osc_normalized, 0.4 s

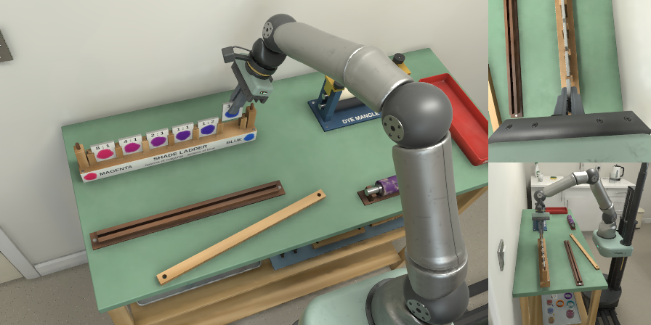R 582 224 126, -1 40 -92, 100 2 0, 5. Base. Camera -55 508 940, 49 -26 -83, -34 -94 10

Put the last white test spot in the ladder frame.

[0.000, 0.001, -0.169, 0.000, 0.000, 0.000, 1.00, 0.000, 0.000, 0.000]
